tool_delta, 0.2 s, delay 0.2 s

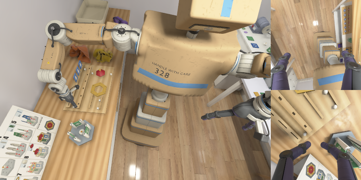R -345 825 351, 1 100 -2, 70 -2 -71, 24, tips 0 -21 146, 0 20 147. L 366 438 132, 0 100 0, -97 0 23, 126, tips 0 75 146, 0 -74 147. Base. Camera 972, 7 86 50, 100 -8 0

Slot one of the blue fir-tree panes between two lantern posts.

R556403500501501466501t500500500i500501500 L500500500 B500500500
